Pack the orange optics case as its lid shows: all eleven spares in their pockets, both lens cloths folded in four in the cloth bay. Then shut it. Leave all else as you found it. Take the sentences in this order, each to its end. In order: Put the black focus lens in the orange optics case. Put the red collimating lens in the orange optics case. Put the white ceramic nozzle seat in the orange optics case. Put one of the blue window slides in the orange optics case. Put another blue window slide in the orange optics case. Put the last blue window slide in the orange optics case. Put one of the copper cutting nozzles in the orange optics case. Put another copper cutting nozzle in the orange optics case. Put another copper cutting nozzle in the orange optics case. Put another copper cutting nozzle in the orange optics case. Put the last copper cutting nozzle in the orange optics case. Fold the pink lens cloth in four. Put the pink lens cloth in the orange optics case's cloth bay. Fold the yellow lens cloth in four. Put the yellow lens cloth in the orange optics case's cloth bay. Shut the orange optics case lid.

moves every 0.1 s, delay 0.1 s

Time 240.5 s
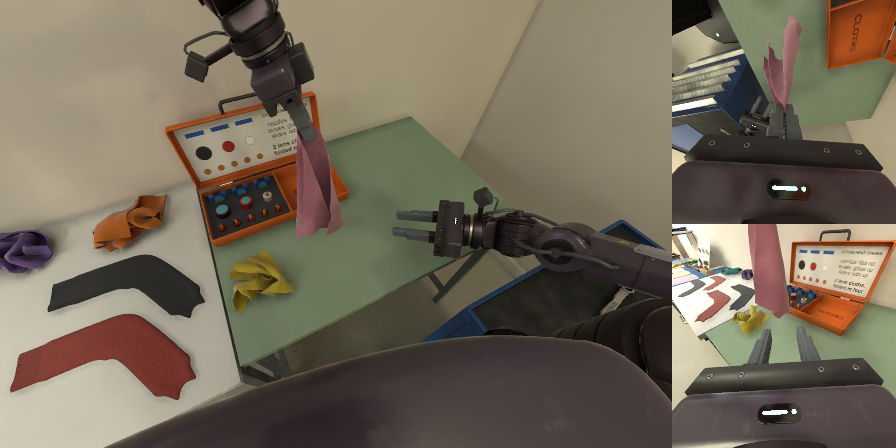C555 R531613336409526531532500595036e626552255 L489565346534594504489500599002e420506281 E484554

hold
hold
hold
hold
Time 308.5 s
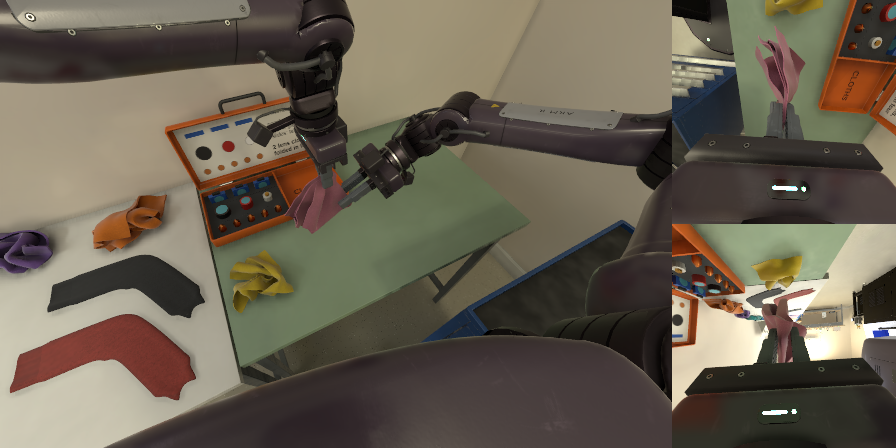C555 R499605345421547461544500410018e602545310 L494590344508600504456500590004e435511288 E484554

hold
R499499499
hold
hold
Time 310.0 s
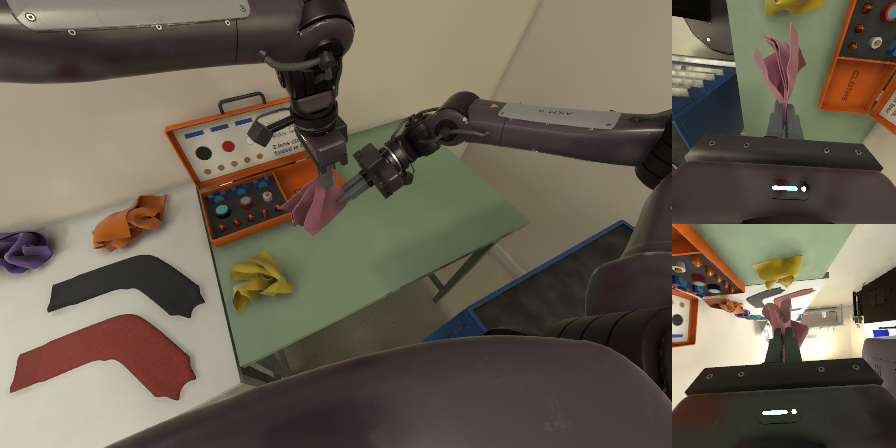C555 R499605345421547461544500410004e602545310 L494590343508600503456500590004e435511288 E484554

hold
hold
hold
L499499498
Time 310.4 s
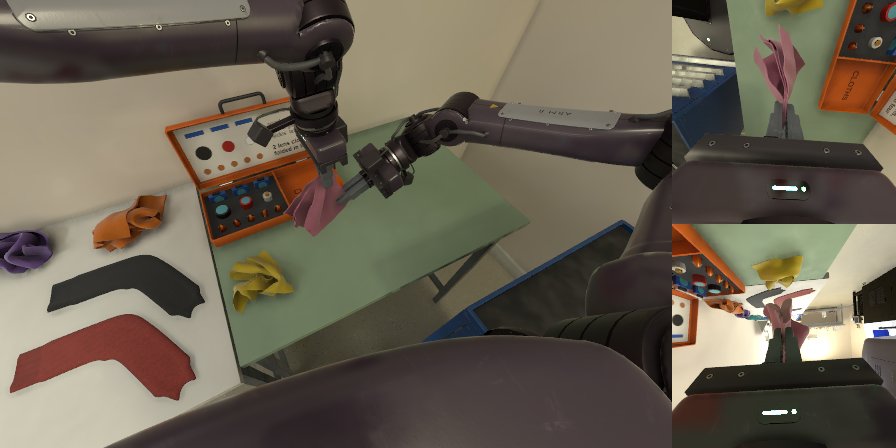C555 R499605345421547461544500410004e602545310 L494590343508600503456500590004e435511288 E484554

hold
hold
hold
hold
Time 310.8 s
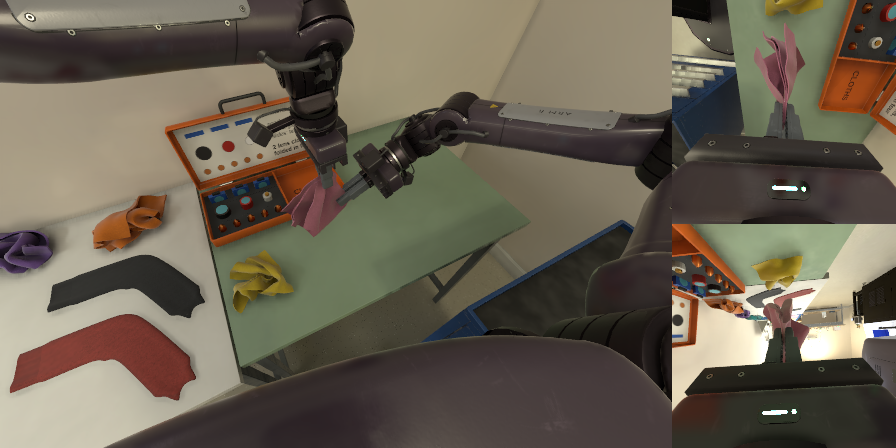C555 R499605345421547461544500410004e602545310 L494590343508600503456501590004e434511288 E484554

hold
hold
R501499500502500497500 L499500499501500500500
R502499502504500495500 L499501500502500499500
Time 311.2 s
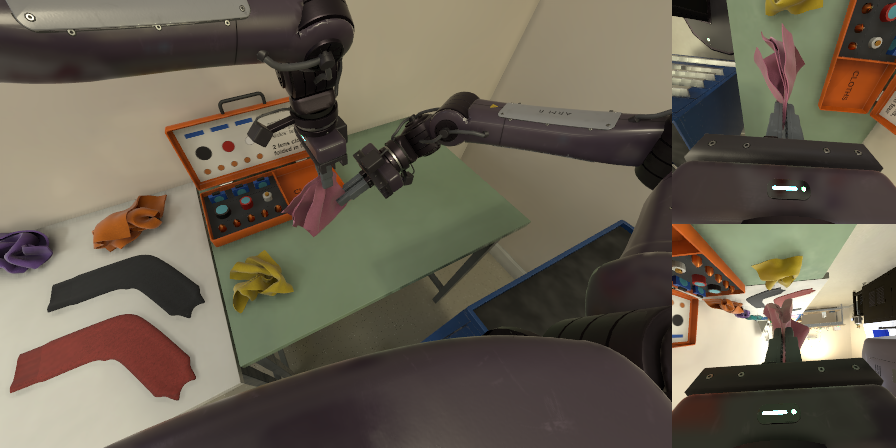C555 R499605345421547461544500410004e602545310 L494590343508600503456500590004e434511288 E484554

R504499504505500492500 L498502501503500497500
R505500506507500489500 L497503502504500495500
R505500508508500487500 L496504504504501495500
R504500509508500487500 L496505505504500496500
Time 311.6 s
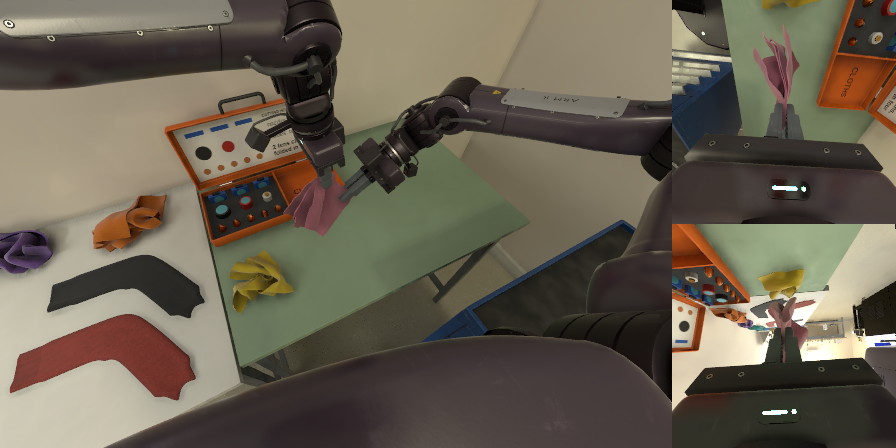C555 R501605347427558465544502410004e600541311 L494591345512599508455499590004e430512288 E484554

R504500510508501487500e485481507 L497505506504500496500
R504499511508501487500 L497505506504500495500
R503499511508500487500 L496505507504500495500
R502499510508500487500 L495505507504501496500
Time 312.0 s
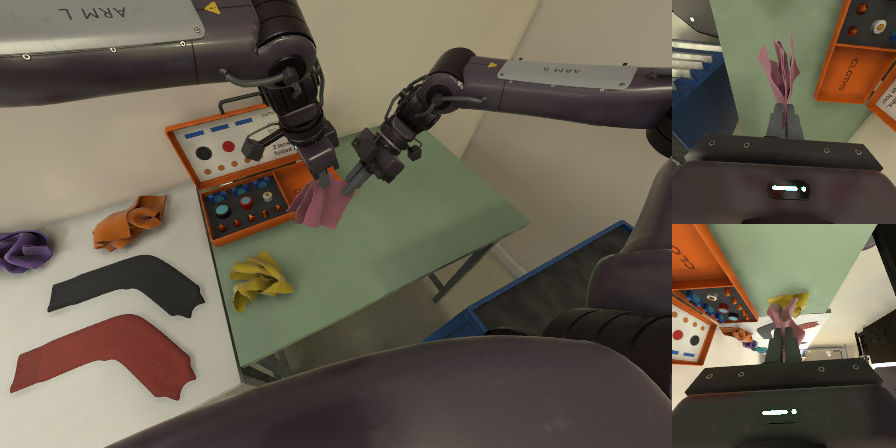C555 R503605353441577475544504410004e594531314 L493595348520597514455496589004e422516288 E484554

R502499511509501488500 L494506508505501496500e491505499
R501499512509502488500 L494506509506500496500
R501499512510502488500 L494507510506500497500
R500499514511502488500 L493508511507501497500
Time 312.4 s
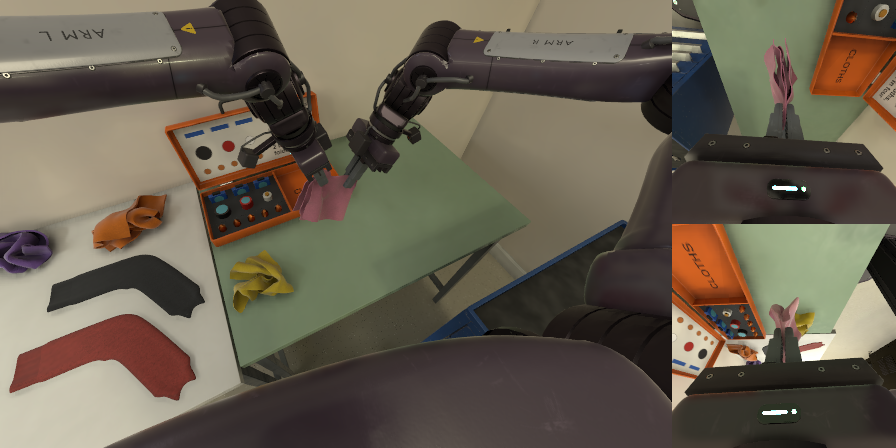C555 R504605358454588484544507410004e590527315 L492597352526594520456493589004e418518287 E484554

R499499515511502488500 L492509513507501497500
R498498516511502487500 L491509514507501497500
R498498517511502487500 L490509515506501498500
R497498517511502488500e470486506 L489509516506500498500
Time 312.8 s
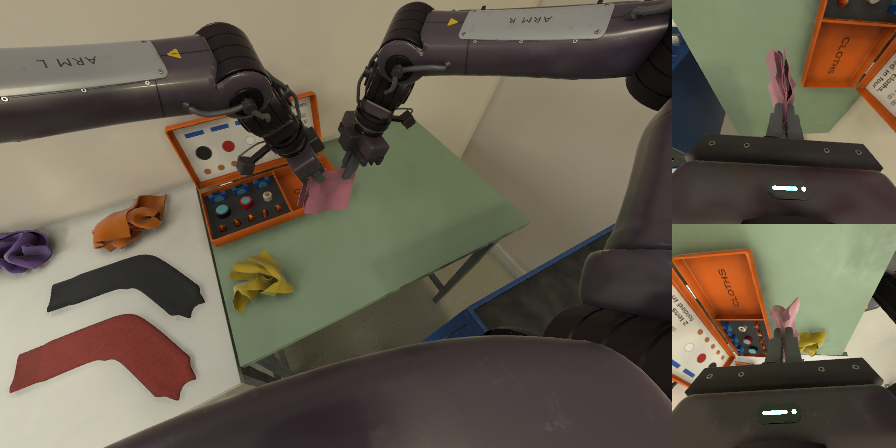C555 R503605366473596502543514411004e579519318 L489601359533590530457486589004e412523287 E484554

R495498517511503488500e467487506 L489510516507500497500
R494498518511503489500e467491506 L487509516507500498500
R492499519509501494500e476497505 L486509517506500501500
R492500520508500500500 L485508520506500503500
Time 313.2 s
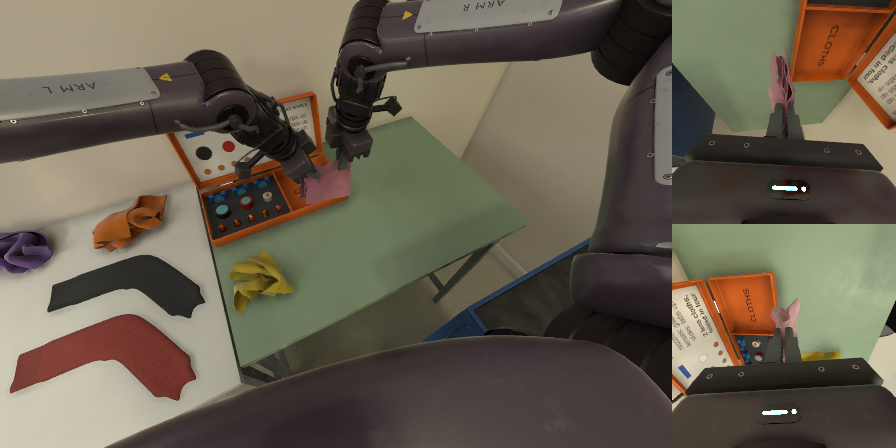C555 R501605373488598517543520412004e569516320 L487604366537585537457480588004e409527287 E484554

R492502522507501503500 L485508522506499505500
R491503524507501503500 L484508523506499505500
R489504526507500503500 L483507524507499505500
R488504526507500503500 L481507525507499505500e510504506
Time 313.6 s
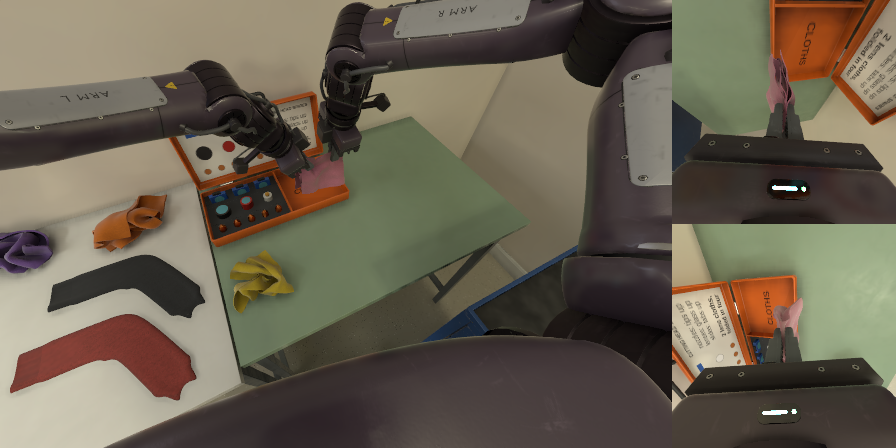C555 R496606383486595527542530414004e564518322 L482607377535582546458470586004e410530289 E484554

R488505526507500503500 L481507525506499505500
R488505526508500503500 L482507525506499505500
R489506526508501504500e486511506 L482508525506499505500
R489507525507501504500 L483507524507499505500
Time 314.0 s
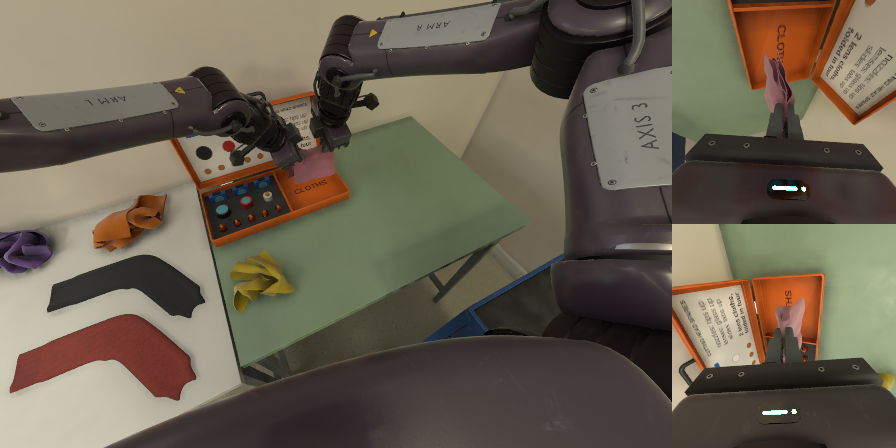C555 R490609395482591536541540418004e559522324 L476610388531579553460460582004e414532291 E484554

R490507524506500503500 L484508522506499505500
R491507522506500503500 L484508521505499504500
R491508521505500502500e489522506 L485509520505499503500
R492509519504500502500 L485510519504499503500
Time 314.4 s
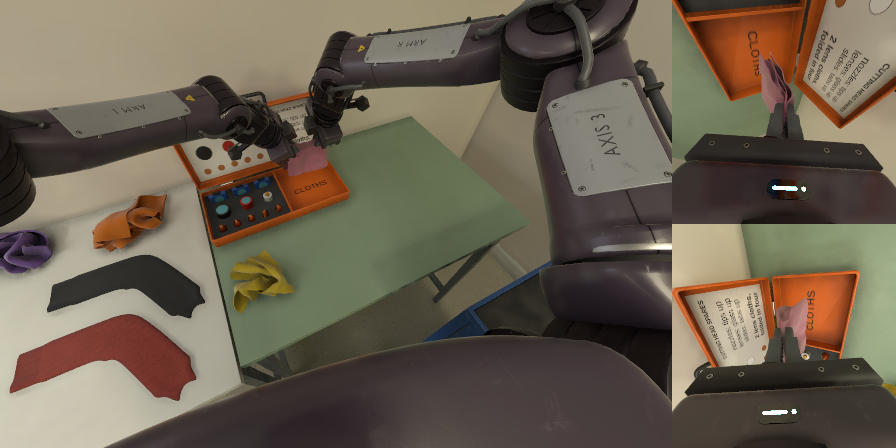C555 R485613405478587544539550422004e554527326 L471613399527575560462451578004e417536293 E484554

R493511518503501501500 L486512518503499503500
R493510519503501501500 L487512517503499503500
R493511518503500502500 L487513516503499503500
R494512516504500502500 L487513515
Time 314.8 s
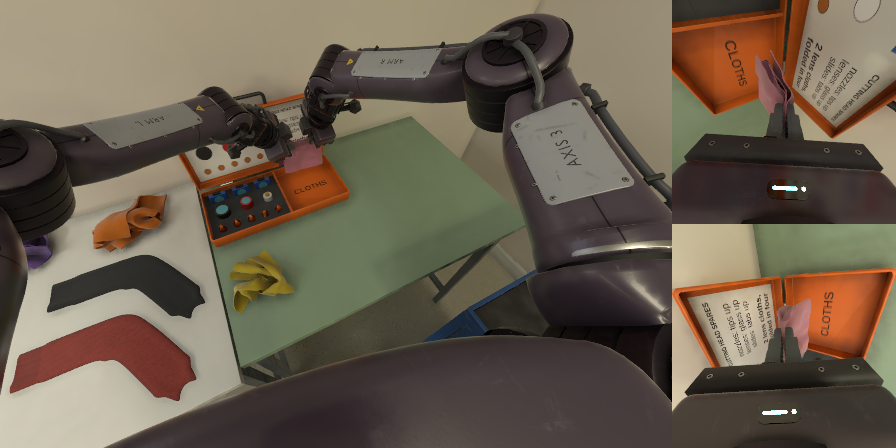C555 R480618414476584548538554424004e547535328 L466618407525573564463446576004e422542295 E484554

R496510512 L490510511502499502500
R498506507 L492506507
R500501502 L494503502
R502500500501500500500
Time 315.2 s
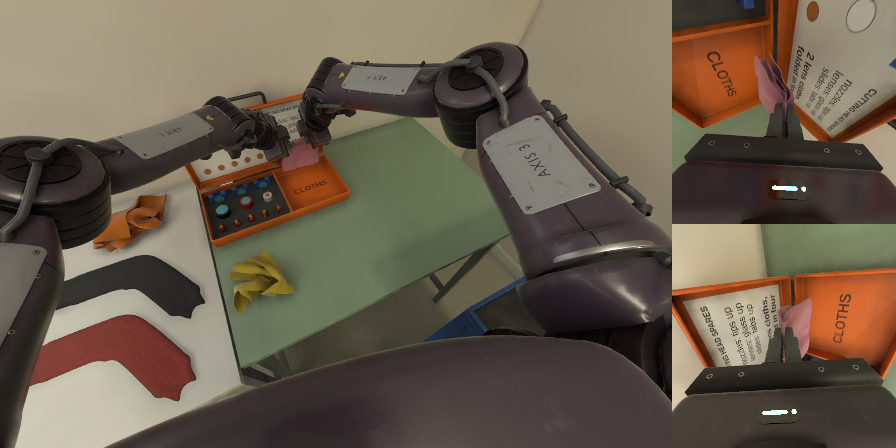C555 R478622420474582551537557426004e542541328 L463622413524571566464443574004e426548297 E484554

hold
hold
hold
hold
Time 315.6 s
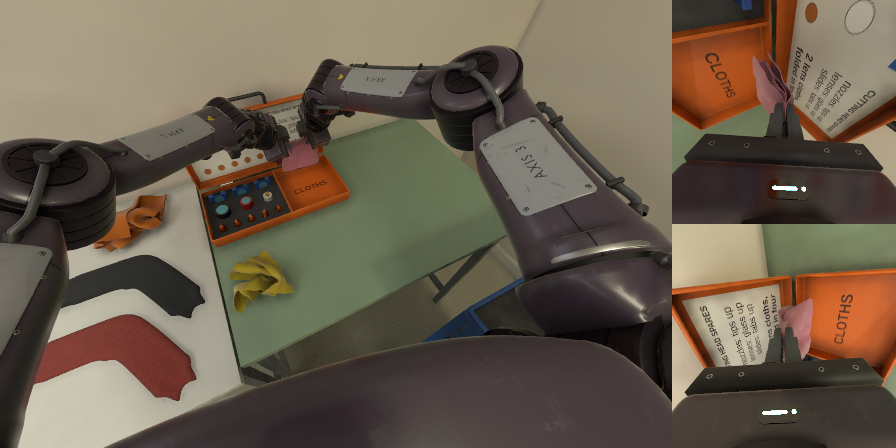C555 R477622420474582551537557427004e542541329 L463622414524571566464443574004e427549297 E484554

L496500498
hold
R502500499 L497502499
R502502501 L497504501
R502506503 L498507502
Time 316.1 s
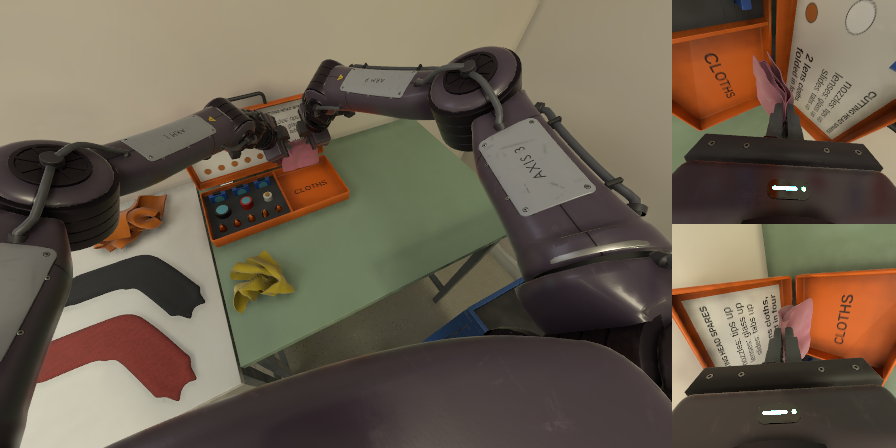C555 R477623421474582551537557427004e542541329 L463623414524571566464443574004e427549297 E484554

R501509503 L499509503
R501511502 L500510502
R502511500 L501510500
R502511497 L501510497
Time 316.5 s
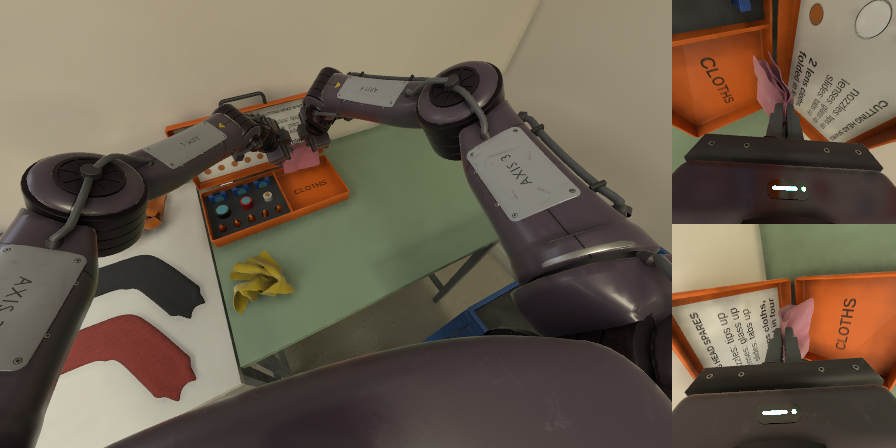C555 R478628422475582551537557427004e539546328 L464628416523571566464443574004e433555298 E484554

R502511495 L501511495
R502512493 L501511493
R504512491 L502512490
R505512489 L503512488
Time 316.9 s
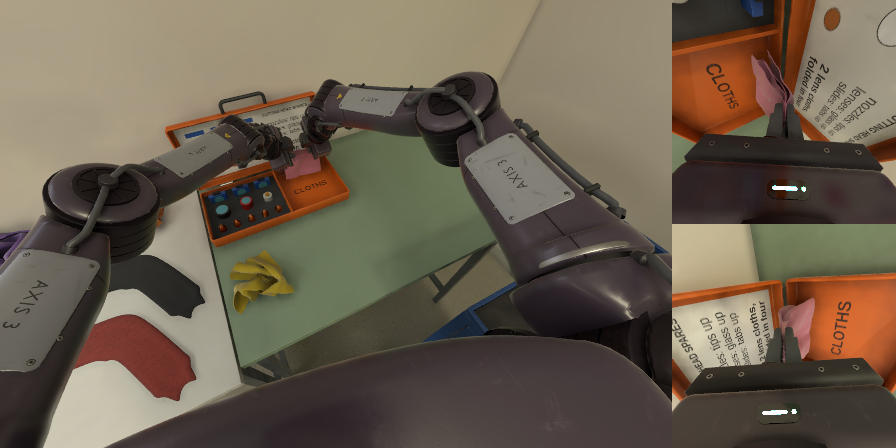C555 R478633421475582551537557427004e539548329 L464633415523571566464443574004e434557298 E484554

R506512488 L504513487
R506513487 L504513487
R506513487 L505513486
R506512486 L505513485
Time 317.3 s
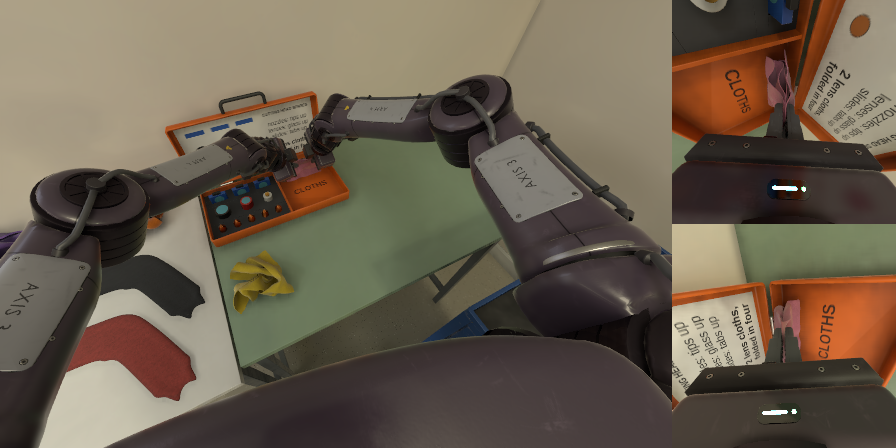C555 R480639417474582551537557427004e544549329 L467639411523571566464443574004e430558297 E484554

R507512486 L505513485
R506511486 L505512486
R506511486 L505511487
R506510487e511511499 L505510487
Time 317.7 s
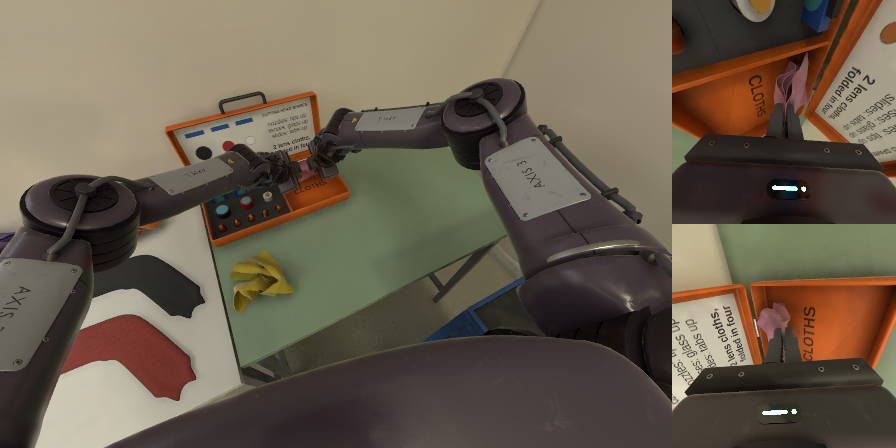C555 R483645411474582551537557427004e549550330 L469645405523571566464443574004e427560296 E484554

R506510487e512514499 L505510487
R507509488 L504509487
R505507488 L504508487
R505506488 L504506488
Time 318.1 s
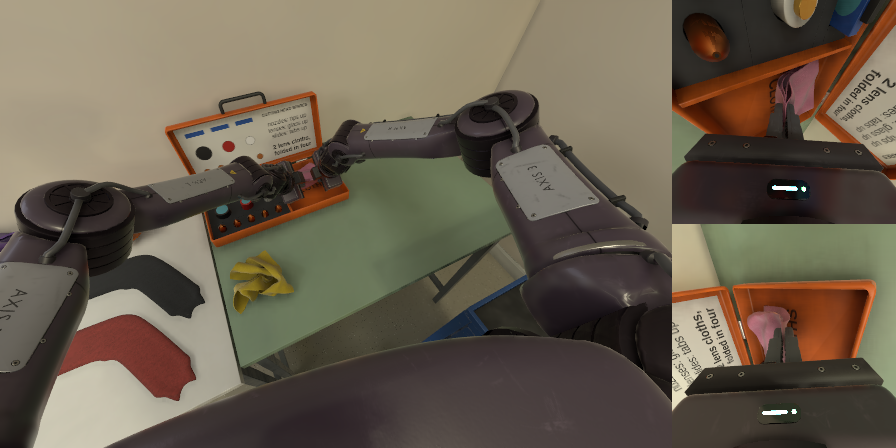C555 R486650406474582551537557427004e555554330 L472650400523571566464443574004e424561295 E484554

R505505488 L504506489
R505505489 L504505489
R505505489 L503505489
R504503492 L503503491
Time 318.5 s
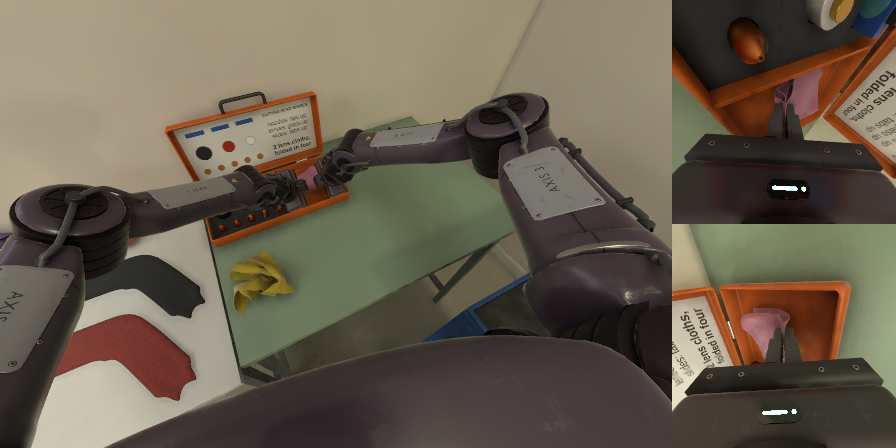C555 R488653402474582551537557427004e558554330 L474652396523571566464443574004e423562295 E484554

R503501494 L502502494
L500501496
hold
hold
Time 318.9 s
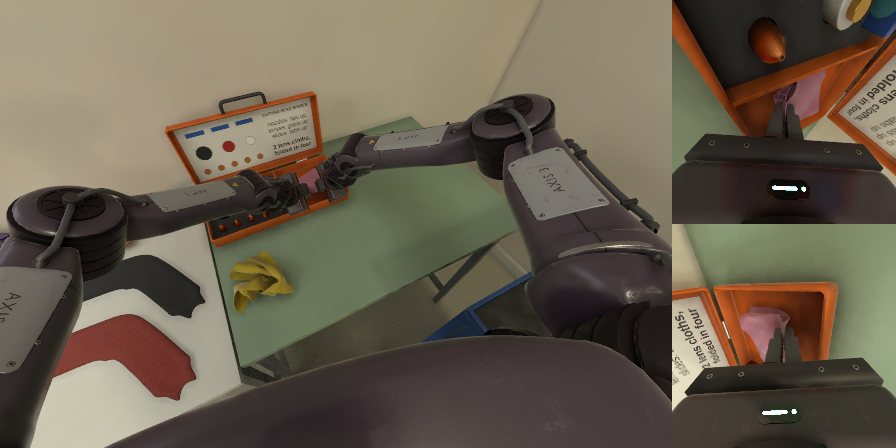C555 R489654400474582551537557427004e560555329 L475653394523571566464443574004e422562295 E484554

R500498499500501500515 L499499499500500501515
hold
hold
R500499498
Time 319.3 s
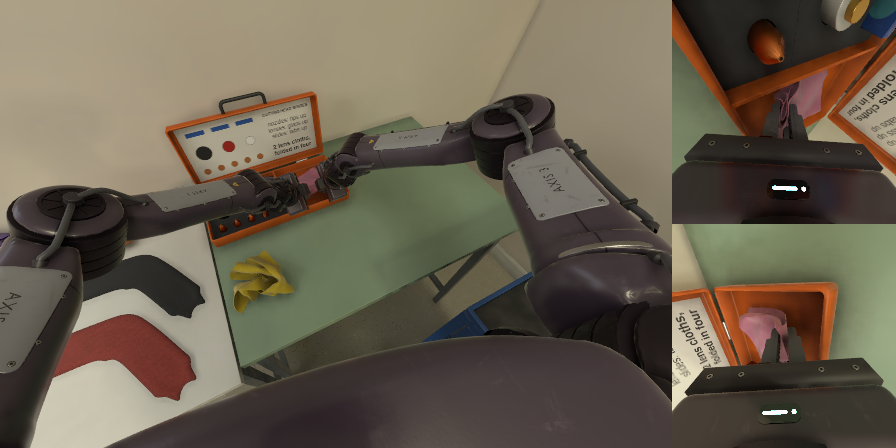C555 R489653400475582551536557426019e560555329 L475654394523571566464443574019e422562295 E484554

hold
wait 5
L499498499
hold
hold
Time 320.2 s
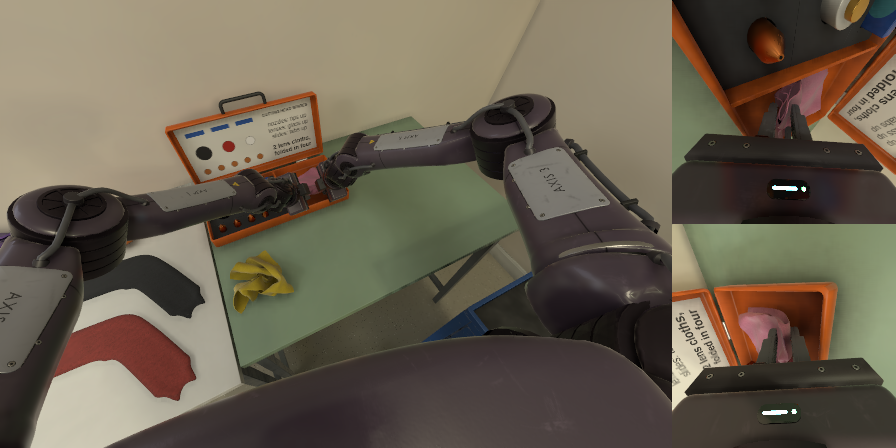C555 R489653400475582551536557426019e560555329 L475653394523571566464443574019e422562295 E484554

R500497498 L500498497
R501496497 L500496496
R502493495 L501492494
R503491492 L502490492
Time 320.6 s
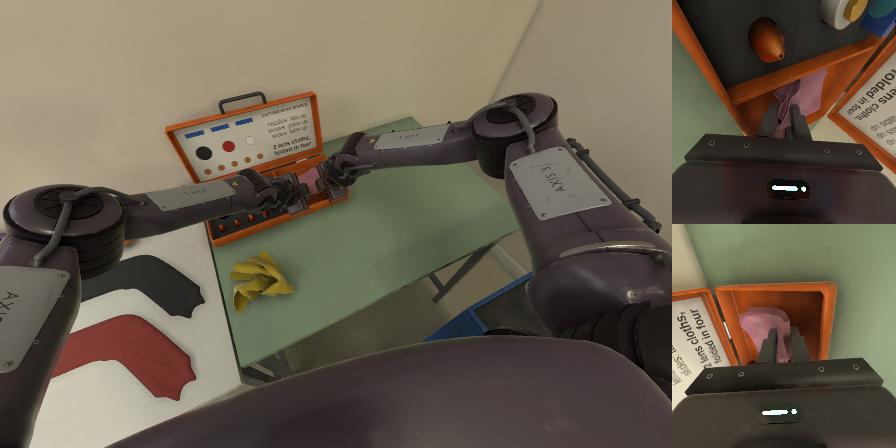C555 R489652399475582551536557426019e562554329 L475652393523571566464443574019e421561294 E484554

R504489491 L502489491e497491500
R504488491 L502488490
R505486491499500499500 L501486489498499500500
R505486490497499498500 L500486487496499499500
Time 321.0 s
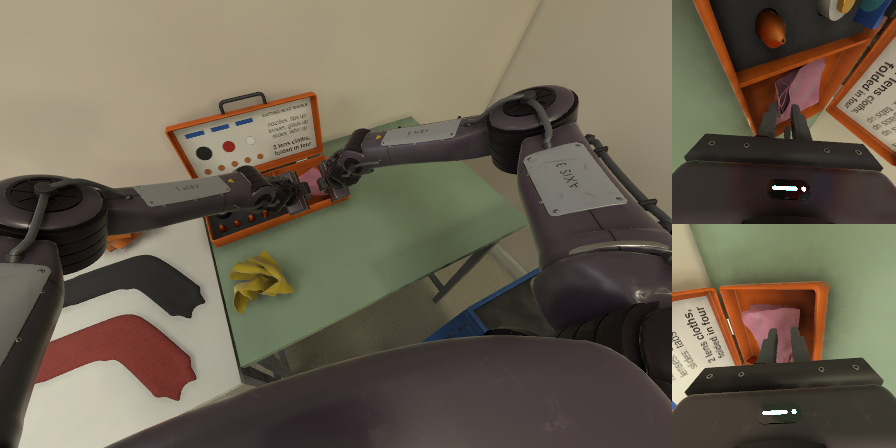C555 R491648397475582551536557426019e565551329 L476648390523571566464443574019e418557294 E484554

R505484490496499498500 L500484486495499499500
R505484489495500498500 L499484484495499500500
R506482489495501497500 L499482482494499500500
R508481488495500497500e499486500 L497481480494498500500
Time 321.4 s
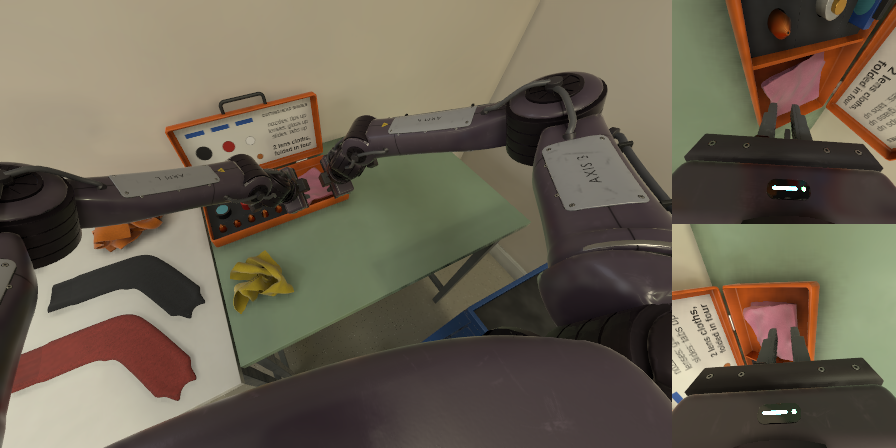C555 R493642392476585546538552424019e568547328 L476642384522575562463448577019e414552293 E484554

R507480488495500498500 L496480479494498500500
R508480488495500498500 L496480479494499500500e492484495
R506483490496500498500 L497483482496499499500e494485496
R504488493 L498488487497499500500e496492497
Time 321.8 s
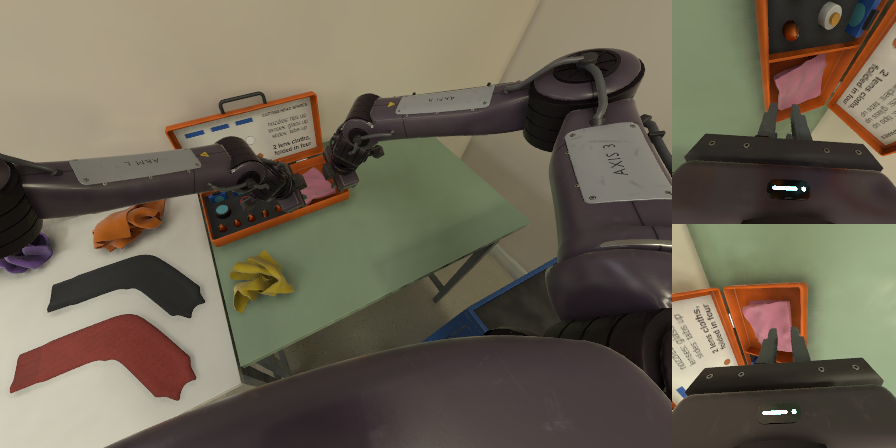C555 R497633388480589540540545420019e571540327 L475633376521581555461455580019e410544291 E484554

R502494496499500499500 L499494493498500500500e499497499
hold
hold
hold
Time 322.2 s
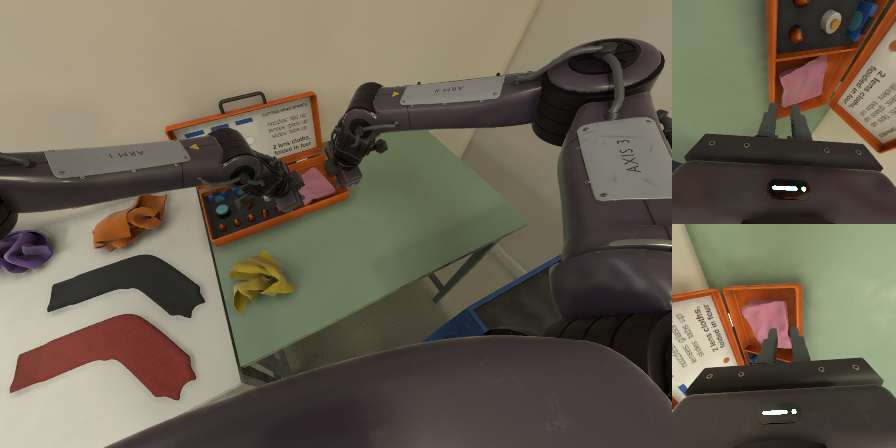C555 R498630386481591538540542419019e572538327 L474630373521582553460458581019e408541290 E484554

R496497496499500499500 L496497494498500501500
R493495492498500499504 L492494489496499501503
R488493488496500498500 L487492484494498501500
R485493485495500497506 L482492479492498502506
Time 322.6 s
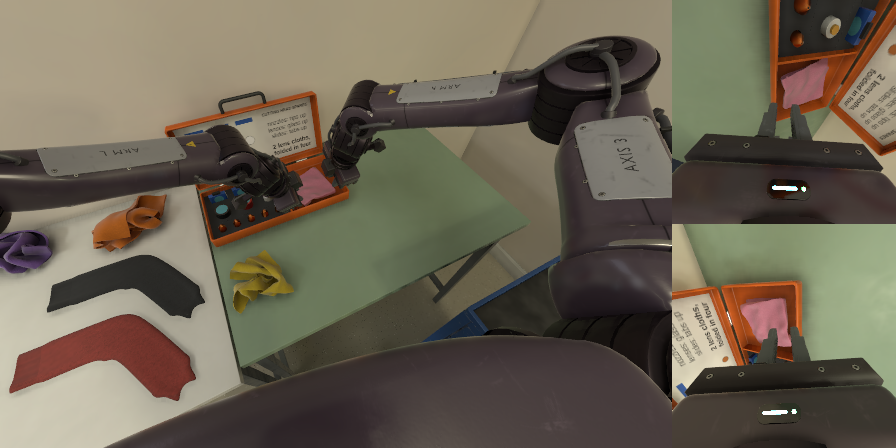C555 R496630385482591536541541418019e570538327 L473629370520584551460460582019e407540289 E484554

R483494484494500497500 L480492477491498502500
R482495483494500497508 L480493478490498502508
R482497483494500497500 L479495478490498503500
R483497483494500497500 L479496478490498503503e495492495
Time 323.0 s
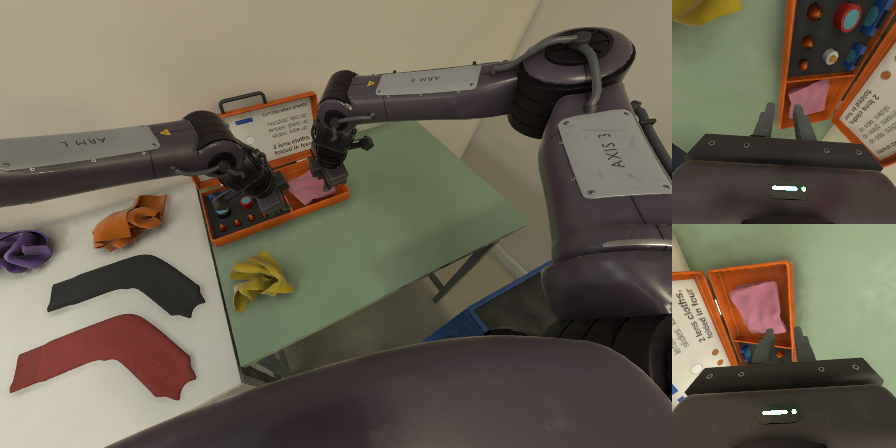C555 R489627378486595528542532415028e563536328 L465626362516590539458470586027e403536286 E484554

R482498482494500497500 L479497478490498502500e495493495
R482499482494500497505 L478498478491498502500e494494494
R481500482495500498500 L477500479492499501500e491496492
R481500482495500499503 L477501479494500500505
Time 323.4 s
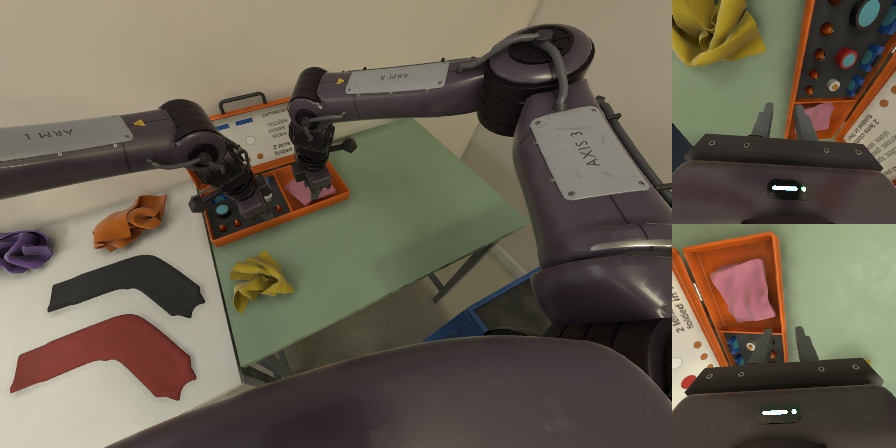C555 R481627371490598519543521413033e553536329 L455625352512596526456481588030e399533282 E484554

R481502482495500500500 L477502479495500500500
R480504481495500500503 L477505479495500500503
R480506481494500500500 L476507479496500500500
R480507481494499500500 L476508479496500500503
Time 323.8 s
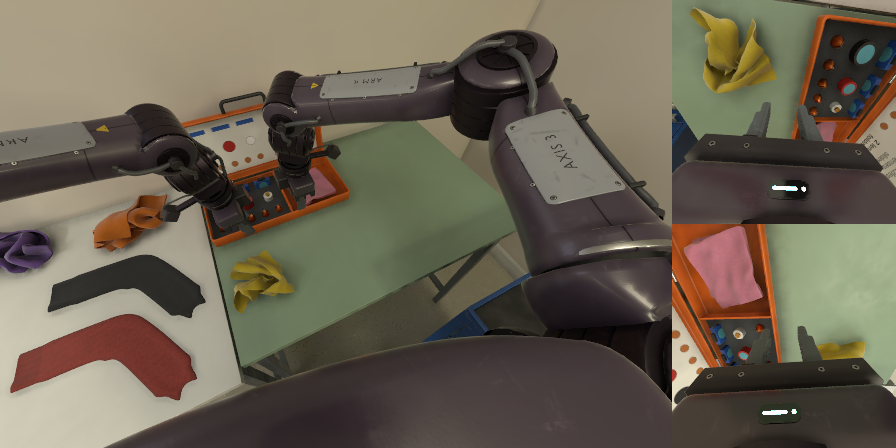C555 R473628364491599512543514411039e545538329 L445626344512598518456489589038e392533276 E484554

R480508480495499499500e477507497 L476510480495500500500
R480510480495500499505e475507496 L475511480495500500503
R479511480495500500500e475509495 L474512480495500500500
R480511480495500500500 L475513481496500500500
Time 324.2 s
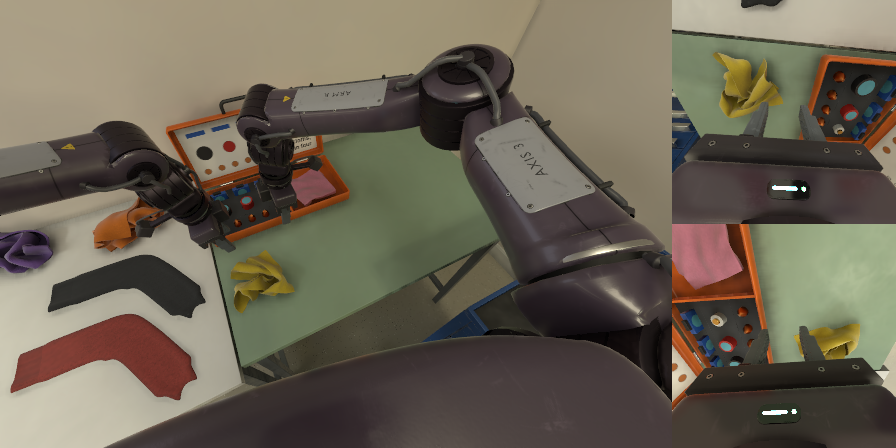C555 R462633354492600502544505410044e533542327 L432632334512599511456496590044e385535268 E484554

R484509484496500500500 L481511485497500500500e494503492
R489506489497500500500 L488507490498500500500
R497503494 L494503495
hold
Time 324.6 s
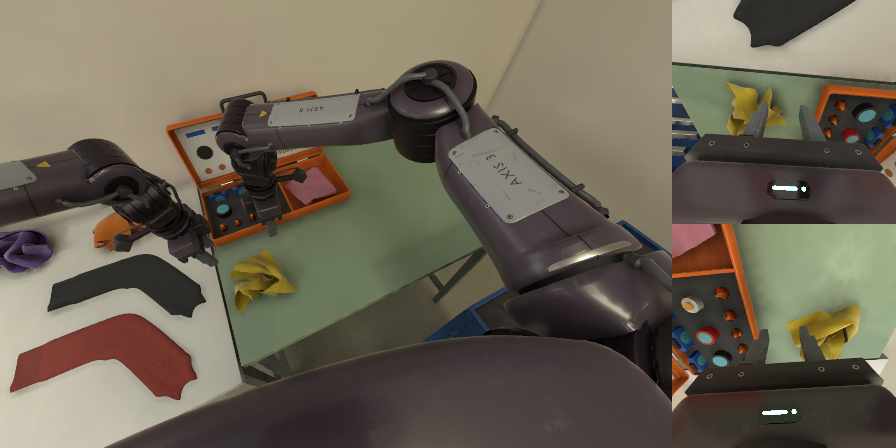C555 R456636349493600497544500410044e528544326 L425636329513599507456499590044e383535265 E484554

R502499499 L502499499
hold
hold
hold
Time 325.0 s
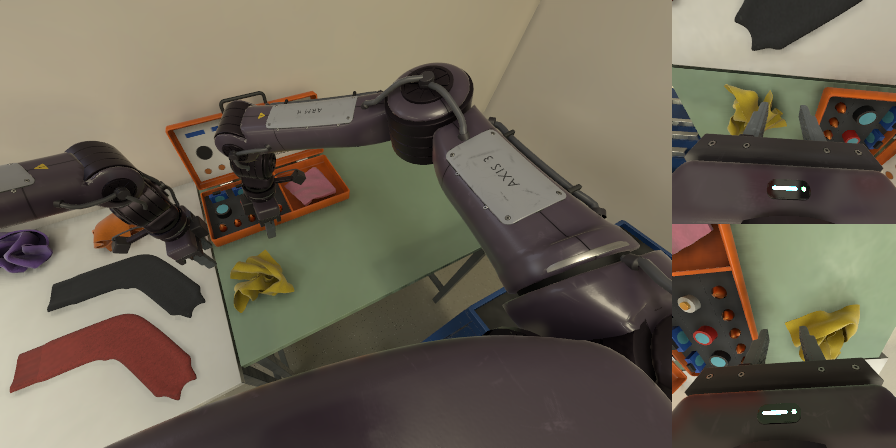C555 R455636348492600496544500410044e527544326 L424636328512599506456500590044e382536264 E484554

R502499499
R503499499 L502499500
hold
hold
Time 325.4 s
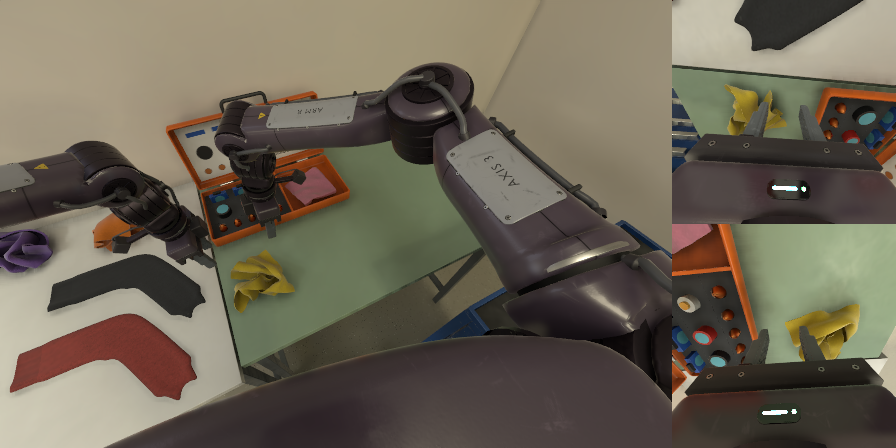C555 R456636348493600496544500410044e528544326 L424636328512599507456500590044e382536265 E484554

hold
R500502497500498500500 L501501498501501497500
R498505495500497500500 L502504497502502493497
R496508492501496499500 L502507495504503489500
